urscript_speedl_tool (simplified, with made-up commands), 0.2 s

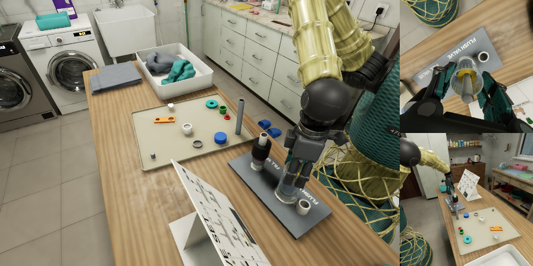R 245 483 367, 0 100 0, -34 0 -94, 57. Camera 612, -2 67 74, 100 3 0

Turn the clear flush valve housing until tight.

speedl(in_tool([-0.002, -0.001, -0.003, 0.00, 0.02, 1.87]), a=5)
rq_move(147)
